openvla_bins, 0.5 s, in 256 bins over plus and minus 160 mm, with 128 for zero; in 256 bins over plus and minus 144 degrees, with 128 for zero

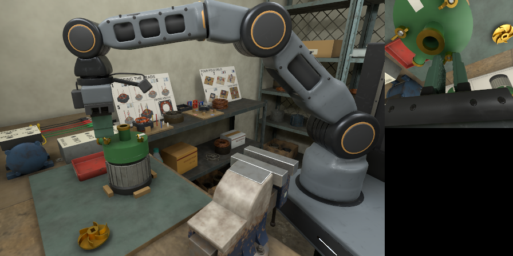R -198 4 485, 2 94 34, 38 31 -87, 15. Base. Camera 1259, -2 -94 -34

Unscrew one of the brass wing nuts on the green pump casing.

129 133 129 128 161 140 41 128 128 128
